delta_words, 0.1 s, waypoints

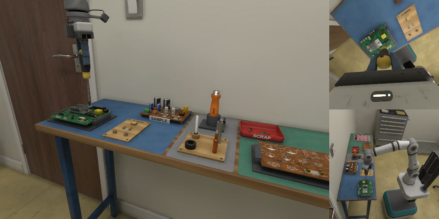R -282 63 678, 1 100 0, 64 -1 -77, 33. Base. Camera 294, 1 33 94, 100 -2 0

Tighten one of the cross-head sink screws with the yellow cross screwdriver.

R left 22 down 5 away 13 ccw 21 close 9 B500500500
